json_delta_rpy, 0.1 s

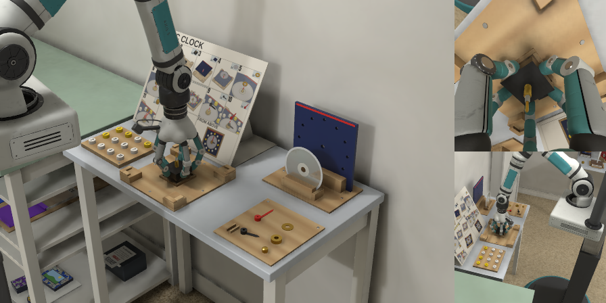R 488 81 38, -1 0 -100, 99 16 -1, 57, tips 0 -38 146, 33 -12 146, 22 28 146, -22 29 146, -34 -13 146. Base. Camera -260 -1207 923, 50 71 -49, 81 -58 -1

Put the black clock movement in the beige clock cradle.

{"arm": {"position": {"x": 0.7, "y": -0.6, "z": -3.0}, "grip": 0.27}}
